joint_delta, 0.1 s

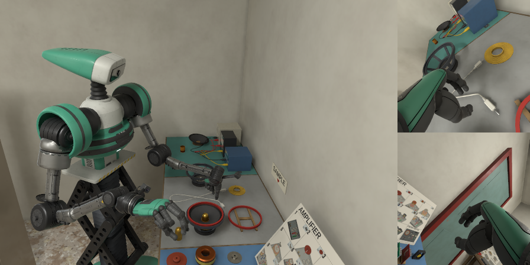R joints -3 21 9 126 6 -37 8, 534 -322 344, 76 -17 -63, 65 7 76, 29, tips 15 25 124, 23 68 125, 6 69 126, -10 40 66, -21 39 59. L joints 25 -2 -8 70 -34 -115 119, 450 265 61, 1 5 -100, 49 -87 -4, 29, tips 15 -25 124, 24 -68 125, 6 -69 125, -10 -40 66, -22 -39 59. Torso joints 385. Base. Camera 800 -840 886, -35 85 -38, 92 39 2

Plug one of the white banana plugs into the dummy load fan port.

R501501501500501499500501t500500500i500500500m500500500l500500500 L504533524496521501502499t500500500i500500500m500500500l500500500 B500500500
